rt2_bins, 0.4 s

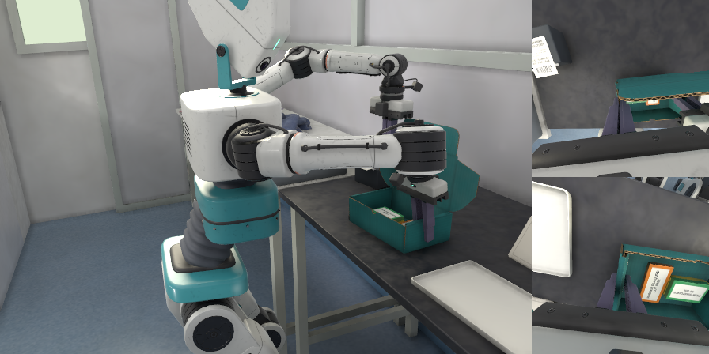R 500 -175 37, 17 3 -99, -17 98 0, 19. L 515 47 190, -3 0 -100, 21 -98 0, 2. Base. Camera -151 -1085 575, 24 92 -32, 96 -27 -5

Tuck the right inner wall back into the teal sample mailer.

0 128 128 128 128 127 128 237 128 128 128 128 128 128 255 128 128 128
